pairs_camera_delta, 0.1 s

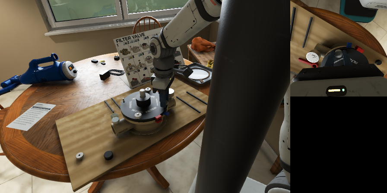R 77 20 663, 9 81 58, -40 56 -72, 26. Base. Camera 529, -10 -81 -57

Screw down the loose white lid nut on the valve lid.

position x=+1 y=-1 z=-1 rotation rx=+1.6 ry=+16.8 rz=+12.1 grip=+14 | base forward=+0 left=+0 turn_left=+0.0
